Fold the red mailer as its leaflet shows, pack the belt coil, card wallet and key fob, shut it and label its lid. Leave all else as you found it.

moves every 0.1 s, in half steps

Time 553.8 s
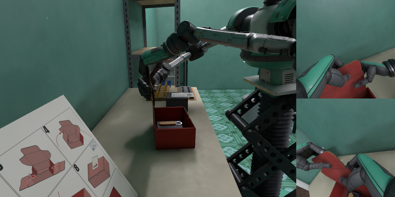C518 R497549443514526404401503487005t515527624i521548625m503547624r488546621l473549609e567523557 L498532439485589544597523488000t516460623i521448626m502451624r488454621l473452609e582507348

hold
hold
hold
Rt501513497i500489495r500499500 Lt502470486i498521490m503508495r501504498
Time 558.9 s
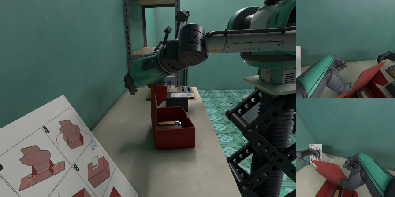C518 R500532457508557418401492485034t515522624i521572625m504572625r487573621l472575609e573527562 L496529396505565576599508487052t515487624i521420625m504419625r488419621l472417609e599502340

R495476465534502511500e454464466 L447528476530504483500
R498490450535502508500e451466452 L449530479530504483500
R502496442535504508500 L463544486530502486500
R505498439535504508500 L479558494531500490500
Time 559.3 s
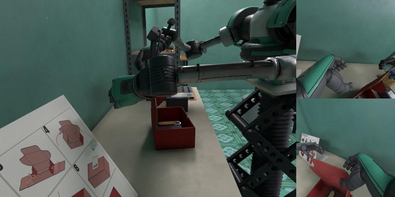C518 R498529448501578438402490485036t515521624i521572625m504573625r487573621l472575609e563520552 L485536391515542589599497484052t515487624i521420625m504419625r488419621l472417609e585512348

R506500435533504509500 L494568502529500494500
R505502431530504512500 L504566507525500495500e488556530
R507506427518504516500 L505542506516498497500e498540520
R507510430508502519500 L504516502e502516506
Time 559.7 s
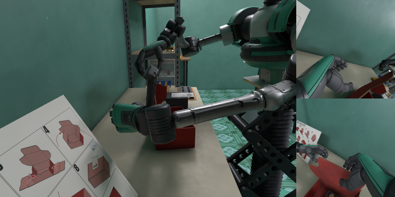C518 R499530434493589455402485485036t515521624i521572625m504573625r487573621l472575609e555515537 L484548392517525595599496484052t515487624i521420625m504419625r488419621l472417609e582523354

R506506457503500513500
hold
hold
hold
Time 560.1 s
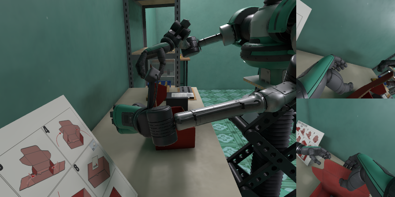C518 R499531428488589457403480485036t515521624i521572625m504573625r487573621l472575609e554515532 L485548392516525595599497484052t515487624i521420625m504419625r488419621l472417609e582523354

R503502500498498504500t500503500i500498500m500497500r500497500l500498500
R507504499499498506500t500505500i500496500m500495500r500495500l500496500
R508504501499498506500t500505500m500495500
R508504501499498506500t500504500i500496500m500495500r500495500l500496500
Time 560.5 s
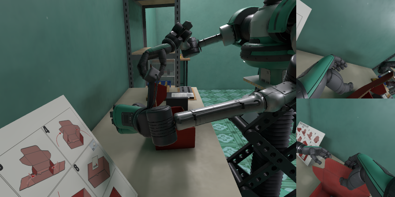C518 R500532428485589456404476484028t515525624i521569625m504568625r487569621l472571609e555516533 L485548392516525595599497484052t515487624i521420625m504419625r488419621l472417609e582523354

R508506501499496506500t500504500i500496500m500495500r500495500l500495500
R508504501499496506500t500504500i500496500m500495500r500495500l500495500
R506502501t500504500i500496500m500495500r500495500l500494500
Rt500504500i500496500m500495500r500495500l500494500
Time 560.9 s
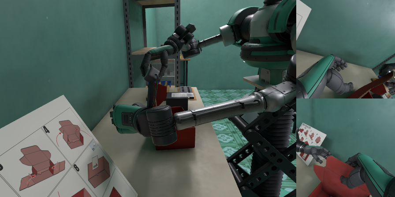C518 R501532428483588456406473482019t515529624i521565625m504563625r487564621l472566610e555517535 L485548392516525595599496484052t515487624i521420625m504419625r488419621l472417609e582523354

Rt500504500i500496500m500495500r500495500l500494500
Rt500504500i500496500m500495500r500495500l500494500
Rt500504500i500496500m500495500r500495500l500494500
Rt500504500i500496500m500495500r500495500l500494500 L503500500498500501500
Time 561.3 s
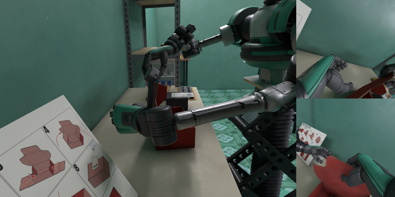C518 R501533428483588456405473482009t515534624i521560625m504557626r487557622l472558610e555517535 L485548392516525595599496484052t515487624i521420625m504419625r488419621l472417609e582523354

Rt500504500i500495500m500495500r500495500 L516496497499498508500
Rt500505500i500495500m500496500r500496500 L530494496499494514500e548512479
Rt500505500i500495500 L533494499500496510500e547514482
Rt500501499i500499499r500497500l501498500 L527496501e531508487
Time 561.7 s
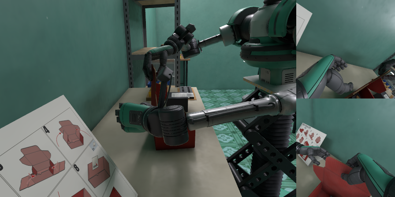C518 R501532428483588456405473482000t515538625i521556626m504552626r487551622l472554610e555517535 L489548392512527596599503487052t515487624i521420625m504419625r488419621l472417609e590524350

R500500500501504502500t502517493i499491496m500494497r500497500l501496500 L520498502e521504491
R500500500501506502500t504533483i498483492m501490494 L518500500e522502492
R500498500498506501500t506541474i498477488m501487492 L521502501500500500500e522502492
R500498500498508501500t506539475r502493497 L524500504e525502493
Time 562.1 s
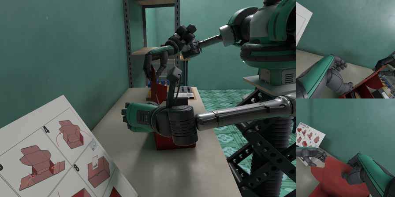C518 R501533428481588456405472485000t516542623i519554625m505552626r487550622l473550610e555518534 L494548392512527596599503487051t515486624i521420625m504419625r488419621l472417609e595525348

R501498502500510500500t505538476m500485491r502492496 L526500507e525502493
R503498500500510500500l500498499 L526500510t500502500e526500491
R500498500500510500500i498478489 L527500514e528504493
R499498498500512500500m500486492l501497499 L526500520e527508496
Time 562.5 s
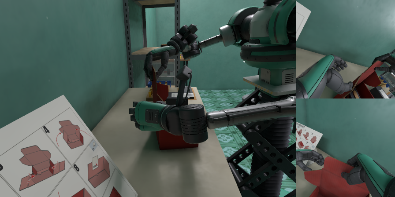C518 R501533428479588458404472491000t517542623i521554625m505551626r487549622l472550610e555518532 L499548393512527596599503487050t515484624i521420625m504419625r488419621l472417609e600525347

R500498500500510500500 L525502524t500504500e526512500
R500498500500508500500 L523502528t499505501e524514501
L519500533e521516504
L515500534t499505501e518518506
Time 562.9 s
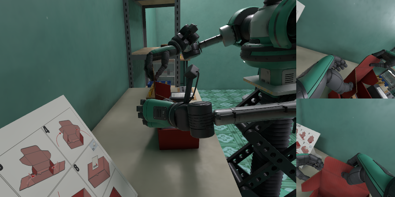C518 R502533428477588459404473495000t517542623i521554625m506551626r488549622l473550610e555518531 L504548399512527596599503487052t515486625i521420625m504419625r488419621l472417609e605528347

R497498500498498501500 L509500534t500504500
R499498498498494501500 L505500535
R500498500500490500500 L499500537
R500496500500490500500e499490511 L495500535t501500500
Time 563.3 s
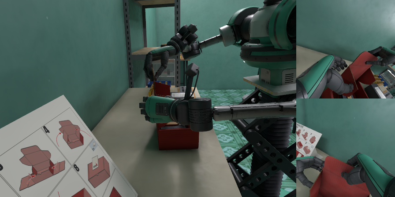C518 R501533428479588457404473491000t517542623i521554625m506551626r488548622l473549609e555518532 L505548406512527596599503487055t514490625i521420625m504419625r488419621l472417609e606530348

L496498521
Lt501498500
R502500499500500500500t503538477m499485491l501500499
Lt502497500
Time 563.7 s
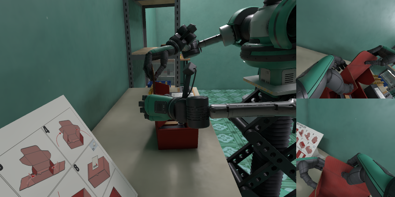C518 R501533428480588457405472488000t517542623i521554625m506551626r488548622l474548609e555517533 L505548409512527596599503487055t514489625i521420625m504419625r488419621l472417609e606531348

L500500503t501500500i500503500m500503500r500503500l500504500
L501502507499504493500i500505500m500505500r500505500l500506500
L500504513501506486500i500505500m500505500l500506500
L499502514501504489500i500505500m500505500r500505500l500506500
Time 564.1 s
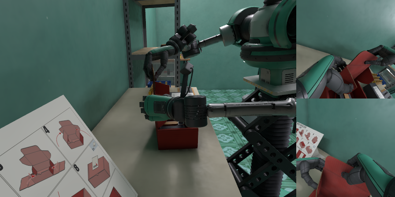C518 R501533428480588457405472488000t517542623i521554625m505551625r488548622l474549608e555517533 L505549410516526595599498484051t514489624i521424625m504424625r488424621l472422609e604530348

L498500517i500505500m500505500r500505500l500506500
L497500515i500505500m500505500r500505500l501506500
L497500515i500505500m500505500r500505500l501506500
Rt502537477i498477488m501486492r501493496l499500500 L496498514i500505500m500505500r500505500l500505500
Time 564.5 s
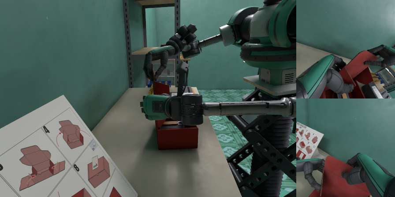C518 R501533428480588457405472488000t517542623i521554625m505551625r488548622l474549608e555517533 L504549413517525595599496483045t514490624i521430625m504430625r488430621l473430609e603531349

L495498512i500505500m500505500r500505500l500505500
L493500511i500505500m500505500r500505500l500505500
L493500511i500505500m500505500r500505500l500505500
R501498502 L492500509i500505500m500505500r500505500l500505500
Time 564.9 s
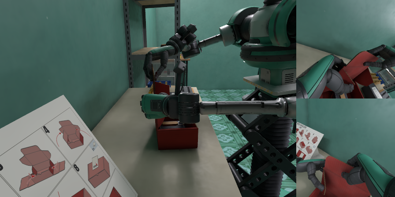C518 R501533428480588457405472488000t516542623i521554625m502550625r487548621l473549608e555517533 L503549416517525595599496483039t514490624i521436625m504436625r488436621l472436609e601532350

L492500506i500505500m500505500r500505500l500505500
L494500505i500505500m500505500r500505500l500505500
L494500505i500505500m500505500r500505500l500505500
L495500504i500505500m500505500r500505500l500505500
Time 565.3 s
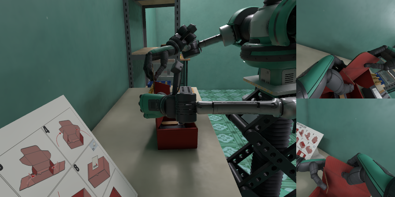C518 R501533428480588457405472488000t516542623i521555625m502550625r487548621l473549608e555517534 L501549417517525595599496483033t515491625i521442626m504443625r488442622l472443609e600533351

L497500503i500505500m500505500r500505500l500504500
Rt502537478 L498498501i500506500m500505500r500505500
L498498501t501482499i500505498m500502499r500505500l500503500
Lt502465493i499512493m500505496
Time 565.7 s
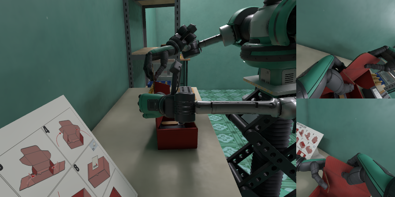C518 R501533428480588457405472488000t516542623i521554625m502550625r487547621l473549608e555517533 L501549417517525595599496483025t515488625i521448626m504448626r488449622l472447609e599533351

Lt504452484i498519488m501509493
Lt504463485i498521487m501509494
Lt504466484i498525487m501514494r501506497l500502500
Rt501537478m503487492r502494497 Lt504466485i496527487l500503500
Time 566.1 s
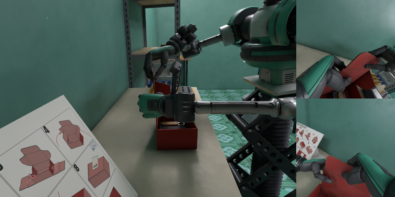C518 R501533428480588456405472488000t516542623i521555625m502550625r487547621l473549608e555517533 L501549417517525595599496484004t516469622i521450623m505450623r488450622l472449609e599533351

Lt504465484i497528486m500515494
Li497527485
hold
R506498501501500494500 L506500501500500503500
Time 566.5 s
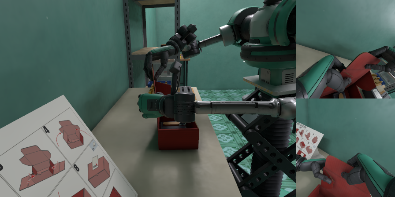C518 R501533428480588457405472488000t517542623i521555625m505550625r488547621l473549608e555517533 L500549417517525595599497484004t516472623i521453625m505453624r488453620l472451609e599533351

R516498500500502482500 L510498500500500510500
R522498498t499537478r501495497 L512498498500500513500t503462482m500513492r500502499
R522498498501502502500 L510500497499500511500
R520500499501500514500 L507500499500500510500
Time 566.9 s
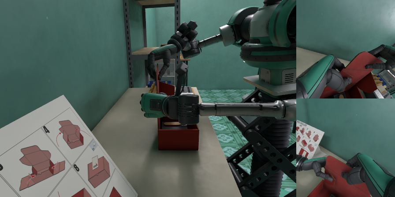C518 R505533428485589457403479489000t516542623i521554625m505550625r488547621l473549608e555517533 L502549417514526595599504484004t516472623i521453624m505453625r488453620l472451609e602534351

R518500500501500520500 L507500499500500510500
R518500500499500521500 L507500499501500507500
R520502499501500520500 L507500499501500507500
R518502500501500520500 L507500499499500508500
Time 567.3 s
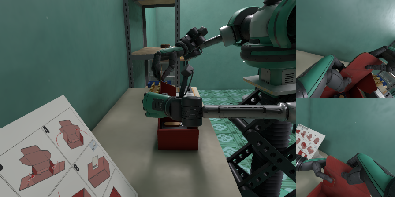C518 R508533428472586457407464489000t517542623i521554625m505550625r488547621l473549608e556519534 L504549417513527596598511484004t516472623i521453624m505453625r488453620l472451609e604536352

R518502500501500520500 L507500499499500508500
R520502502501500520500e504504507 L507500499501500507500
R520504502501500520500 L507500499501500507500m501514491
R517504502499500521500 L507500499500500510500
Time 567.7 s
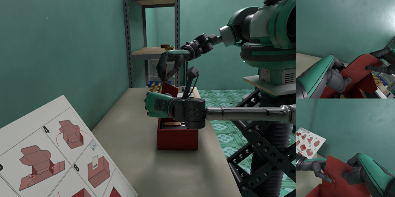C518 R512534428459581458414451489000t517542623i521555625m505550625r488547621l473549608e557521536 L506549417511528595597517484004t516472623i521453624m505453625r488453620l472451609e606537352

R518504500499500521500 L507500499500500510500e508502501
R518506500501500520500 L507502499501500507500
R518506500501500520500t498536478i498475487r501496498 L507502499501500507500
R517506502501500520500 L507502499499500508500
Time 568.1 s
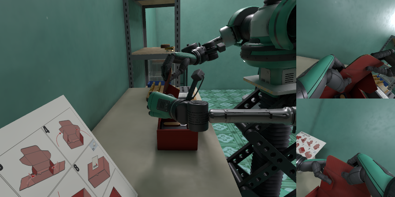C518 R515534427447574458423438489000t517542623i521555625m505550625r488546620l473549608e559524536 L507549417510528596596523484004t515472623i521454624m504453624r488453620l472451609e608538353

R517508502502500522500 L506502498499500508500
R517508502502500522500e503508500 L507502499501500507500
R517510502501500520500e503506500 L507502499501498507500
R514510501501500520500e503508500 L504502499501498507500
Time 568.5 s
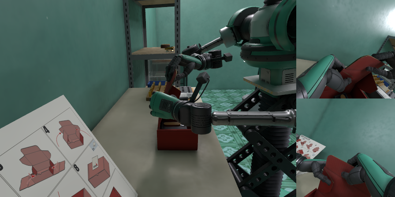C518 R518535427436565458433426488000t517542623i521556626m505550625r488546620l473549608e559526536 L509549417508528596594529484004t515472623i521454624m504453625r488453620l472451609e610540354

R515510503501500520500 L504502499499500508500
R515512503501500520500 L506502501499500508500
R514512501501500520500 L506502501501500507500t503462482i497524486m502515490r500502499
R514512501499500521500 L506502498501500507500
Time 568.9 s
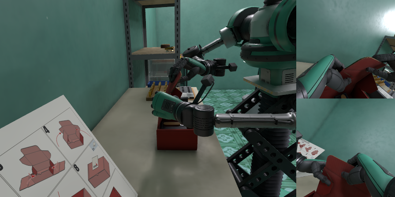C518 R521537427427555459445417488000t517542623i521556626m505550625r488546620l473549608e561528536 L510550417506528596592535484004t515472623i521454624m504453625r488453620l472451609e612542355

R514514501499500521500t497535479i498474486r501497499 L506502498499500508500
R513514503502500522500e502506496 L504502499499500508500
R510514502502502522500e501504494 L504504499501500507500
R510514502501502520500e502506493 L504504499501500507500
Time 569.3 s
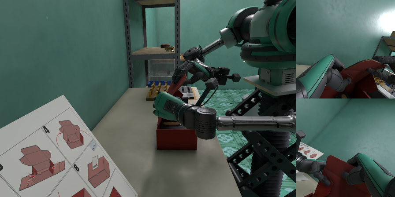C518 R523538427419543459459410487000t517542623i521556626m505550625r489546621l473549608e561530535 L512550417504528596590541484004t515472623i521454624m504453625r487453620l472451609e613544357

R510516502501500520500 L506502498501500507500
R507514502501500517500 L504502499499500506500
hold
hold
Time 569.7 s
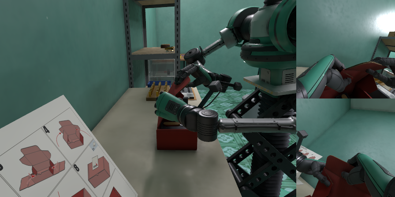C518 R525540427415534459469406487000t517542623i521556626m505550625r489546621l473549608e562531533 L513551417503529596588545484004t515472623i521454624m504453625r487453621l472451609e614545358

Lm502516488r501503499
hold
Rt497519492i499486494m500493496r500499499
Rt500499500i500499500m500499500r500499500
Ri500501500m500501500r500501500l500501500
R497504503t500498500i500501500m500501500r500502500l500502500
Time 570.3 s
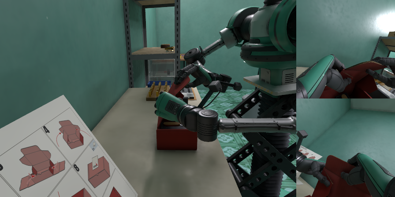C518 R525540427415534459469406487000t518541623i521559626m505552626r488548621l473549608e562531534 L513551417503529596588545484004t515472623i521454624m504453624r488453621l472451609e614545358

Ri500501499m500502499r500503500l500503500
Rt499497500i500501499m500502499r500503500l500504500
Rt498491500i500506499m500511500r500511500l499511501
Rt498485501i500513499m500517499r500516500l498517501
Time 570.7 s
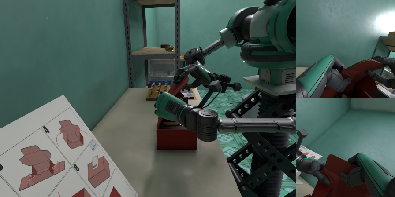C518 R525540427415534459469406487012t516535623i521564625m504560625r488555621l472558609e562531534 L513551417503529596588545484004t515472623i521454624m504454624r488453621l472451609e614545358

Rt498482501i500519499m500515500r500519501l500522500 Li497523487
Rt499481501i500520499m500517500r500518501l501524499
Rt500484500i500513500m500515500r499519500l502519499
R500500500498500501500t500490500i500504501r499513500l502515498
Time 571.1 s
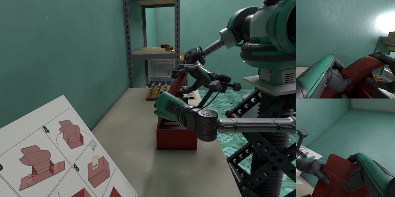C518 R525540427415534459469406487055t515513625i521585625m504581625r488580622l473586609e562531534 L512551417503529596588545484004t515472623i521454624m504454624r488453621l472451609e614545358

Ri500499501l502510498
Rl501508498
Rl501504499
Rl502500500
Rl502497501
Rl501496501
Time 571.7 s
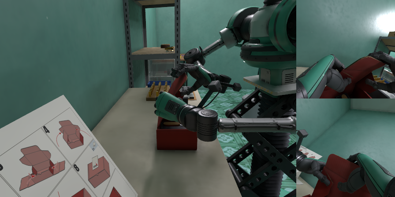C518 R525540427415533459469406487058t515510625i521584625m504584625r488583622l475594607e562531534 L512551417503529596588545484004t515472623i521454624m504453624r488453621l472451609e614545358

R510490502501502494500l501495501
R528472506499504483500l500495501
R543456509498506476500l500496501 Lm502517488
R549452509498506473500l499497501e501502492
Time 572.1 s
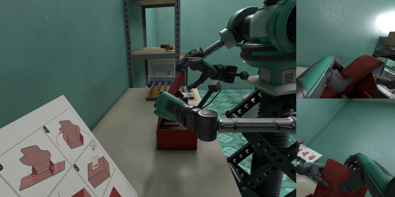C518 R532534429419544461456411489058t515510625i521584625m504584625r487584622l474588608e563532534 L512551417503529596588545484004t515472623i521454624m504453624r488453621l472451609e614545358

R542450507499508470500l499497501e496500483 L502502499
R529448507499508467500l498498501e497502474
R507452505502508465500e496500473
R474454500505508465500
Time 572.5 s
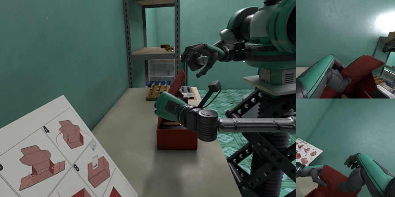C518 R536524430431563466435425492058t515510625i521584626m504584625r487584622l472586609e562532530 L512551417503529596588545484004t515472623i521454624m504454624r488453621l472451609e614545358

R455458498505508465500
R449460498504508463500
R455472498504506463500
R459490500501504463500
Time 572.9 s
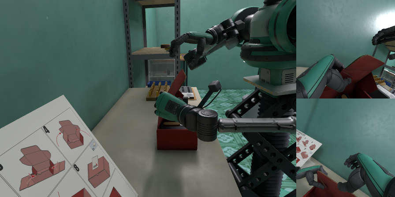C518 R527518430450581470416446494058t515510625i521584625m504584625r487584622l472586609e560530523 L512551417503529596588545484004t515472623i521454624m504454624r488453621l472451609e614545358

R463506502498502463500e497496487
R466514502498500463500
R466518502498500463500 Lt503462483i497522488m502518487
R467522501496500464500e496490498
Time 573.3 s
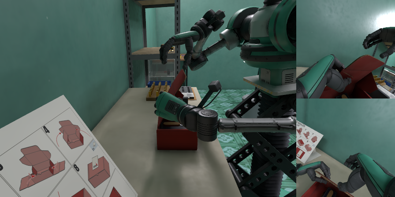C518 R520522431475592469404472495058t515510625i521584626m504584625r487584622l472586609e560530520 L512551417503529596588545484004t515472623i521454624m504454624r488453621l472451609e614545358

R467524501496500464500e486472511
R467522504495500463500e480462516
R475530505496500464500e483466517
R490544503497500468500e495488512
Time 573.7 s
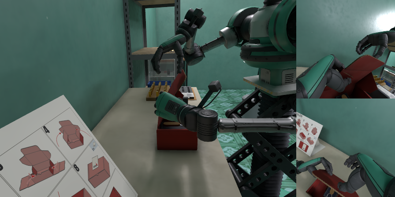C518 R515529431500594466400498496058t515510625i521584626m504584625r487584622l472586609e556524523 L512551417503529596588545484004t515472623i521454624m504454624r488453621l472451609e614545358

R504544499499500477500
R517532499500500490500
R524520498
R524520498500500500500 L499500498500498500500
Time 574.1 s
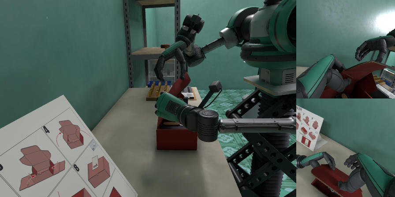C518 R519535431507593465400506496054t516514624i521584625m504584625r487584622l472586609e558526524 L513551417503529596588545483004t514473624i521455624m504454624r488453621l472451609e614545358

R520524496t499496500 Lt503461482i497520489
R517528499t499494500
R516530500t498493500 Lt505460482i498518490r501504498l501502499
R513532500t497493500 Li498516491l502502499
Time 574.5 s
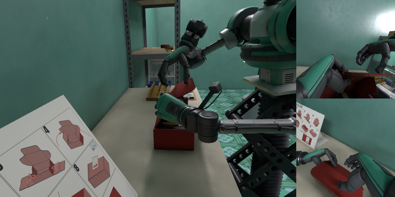C518 R522539431507593465400506496055t518513624i521584625m504584625r487584622l472586609e559529525 L513552417503529596588545484004t512475623i520457623m504454624r488452621l472451609e615545358

R510534500t496493500
R506536501 Lt507458481i498515492
R500534500t495494500
R496534501500500500500
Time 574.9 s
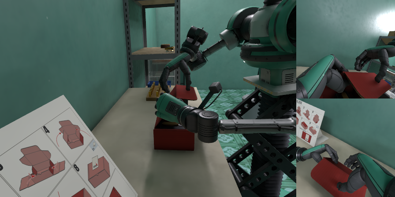C518 R522546430507593465400506496060t516508625i521584625m504584625r487584622l472586609e561532526 L513552417503529596588545484004t513474623i521457623m504454624r488452621l472451609e614545358

R493534501500500497500t495496500
R488534502501500492500 Lt507459481m502517487l500502499
R488528502501500492500t496501500
Rt497503500
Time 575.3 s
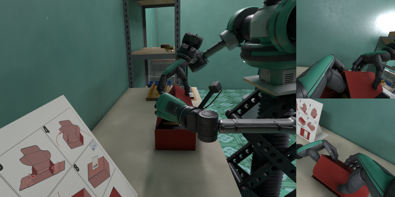C518 R521551431513593465401512496064t514504624i521584626m504584625r487584622l472586609e562534526 L512551416503529596588545484004t514474623i521456623m504455624r488453621l472453608e614545358

Rt497504500
Rt498505500
Rt498506499
Rt499506499
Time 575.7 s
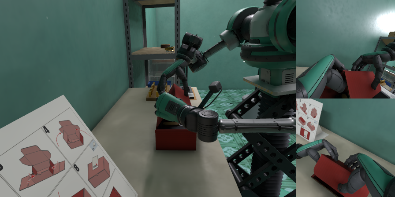C518 R521551430513593465401512496061t513507624i521584626m504584625r487584622l472586609e562534526 L512551416503529596588545484004t514474623i521455624m504454624r488453621l472453608e614545358

Rt499506500
Rt500505500
Rt500505500
Rt501505500 Lt507460482l501500500
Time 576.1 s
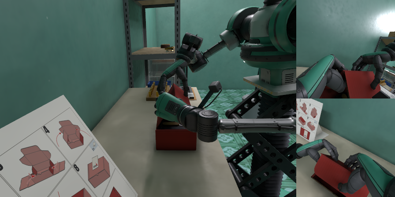C518 R521552431513593465401512496059t513509624i521584626m504584625r487584622l472586609e562534526 L512551416503529596588545484004t514474623i521455624m504454624r488453621l472453608e614545358

R500506500499500506500t501505500 L504500502500500503500
R502518499500498516500t501505500e504504515 L511504501502500512500
R506526498502496524500 L518508500502500522500
R509526498503498529500t501505501 L521512501502500527500
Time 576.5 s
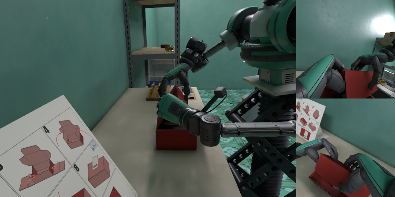C518 R521555430503594466400501494059t514510624i521584626m504584625r487584622l472586609e563535528 L515552416499528596582555485004t515473623i521455624m504455624r488453621l473453608e616548360

R510526500501500530500t501506501 L524514501503500529500
R512524498501500530500t501506501 L524518501503500529500
R512522498503500529500t502506500 L523518502503500529500
R512520498503502529500t502507500 L520520502503500529500
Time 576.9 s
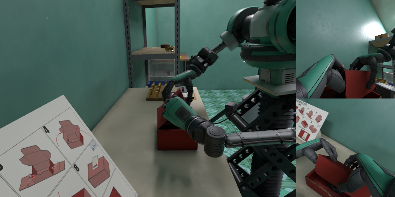C518 R523560430483593468402480494059t514509625i521584626m504584625r487584622l472586609e566538531 L519555416493525597568572486004t515473623i521455624m504455623r488454620l473453608e619554367

R512520498500500528500 L520522502502500527500e503516523
R512520498500500528500t502507500 L518522500502500527500
R510520500502500527500e508508504 L517524502502500527500
R510520500503500529500e507508502 L517526502502500527500
